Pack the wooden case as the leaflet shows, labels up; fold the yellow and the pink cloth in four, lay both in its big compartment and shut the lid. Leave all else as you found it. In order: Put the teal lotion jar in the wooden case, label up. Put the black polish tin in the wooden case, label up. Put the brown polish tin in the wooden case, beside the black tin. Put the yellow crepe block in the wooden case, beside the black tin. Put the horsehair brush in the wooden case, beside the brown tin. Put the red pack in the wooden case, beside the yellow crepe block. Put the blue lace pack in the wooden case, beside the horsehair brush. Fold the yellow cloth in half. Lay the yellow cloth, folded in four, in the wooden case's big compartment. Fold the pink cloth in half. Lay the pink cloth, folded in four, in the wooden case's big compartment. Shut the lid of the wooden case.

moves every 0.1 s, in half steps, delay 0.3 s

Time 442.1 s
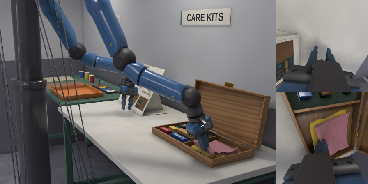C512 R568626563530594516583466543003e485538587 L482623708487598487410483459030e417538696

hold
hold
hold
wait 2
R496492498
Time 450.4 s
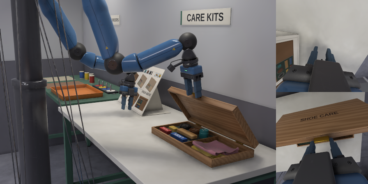C512 R559578592516598508546500411050e475544601 L482623708487598487410483459030e417538696

hold
hold
R494508495
R483518490
R468534483
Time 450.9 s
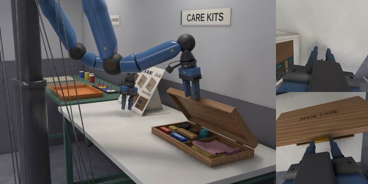C512 R557579591516598508546500411050e473544601 L482623708487598487410483459030e417538696

R458548476
R453562474500498500500
R453572474
R458578476
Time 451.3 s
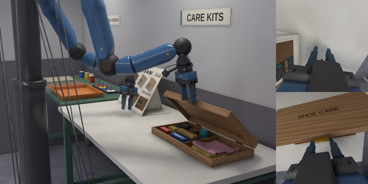C512 R552584588515598508546500411050e469545601 L482623708487598487410483459030e417538696

R464580479
R472576485
R479570488
R486558491
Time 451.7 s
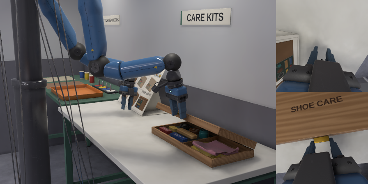C512 R542600583516598508546500411050e458547603 L482623708487598487410483459030e417538696

R492546494
R495536496
R497530497
R499524497
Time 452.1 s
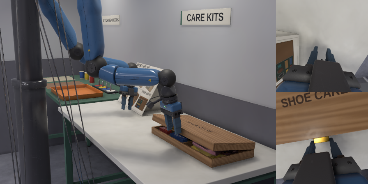C512 R537615581516598508546500411050e454547604 L482623708487598487410483459030e417538696

R501518498
R501510498
hold
hold
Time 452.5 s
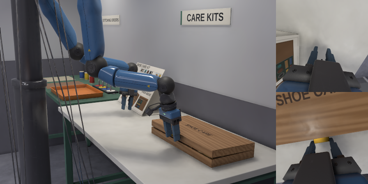C512 R536622580516598508546500411050e454547604 L482623708487598487410483459030e417538696

hold
R503498499500500500516
hold
hold
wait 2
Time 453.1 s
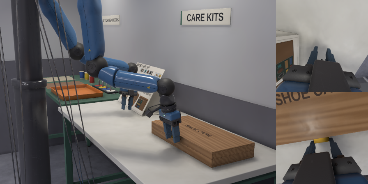C512 R536623580515598508546500411050e455547604 L482623708487598487410483459030e417538696

hold
R497494501
R496484500
R493468497
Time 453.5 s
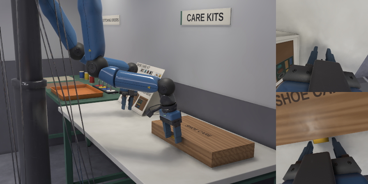C512 R537623580516598508546500411066e455547604 L482623708487598487410483459030e417538696

R490450493
R483436485499498502500
R474426470
R471426462499496502500
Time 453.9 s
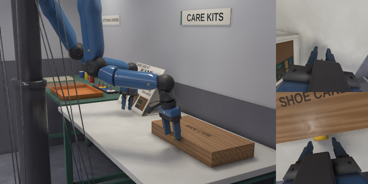C512 R536617579516598508546500411066e454547604 L482623708487598487410483459030e417538696

R472434461
R476450467501496503500
R483468479
R492482488499498502500
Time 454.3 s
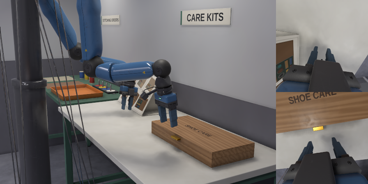C512 R530601573515599507548499412066e451547605 L482623708487598487410483459030e417538696

hold
hold
hold
hold
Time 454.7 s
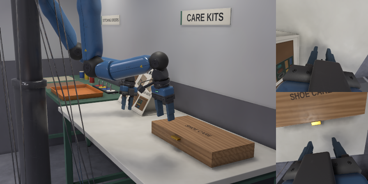C512 R527595569513599508550500413066e451547605 L482623708487598487410483459030e417538696

hold
hold
hold
hold
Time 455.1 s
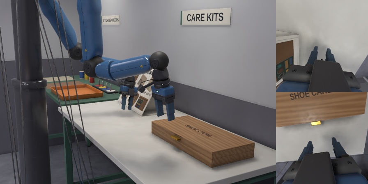C512 R527595569513599508550500413066e451547605 L482623708487598487410483459030e417538696

hold
hold
hold
hold
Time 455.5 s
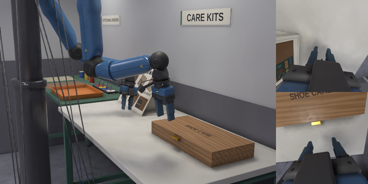C512 R527595569513599508550500413066e451547605 L482623708487598487410483459030e417538696

done
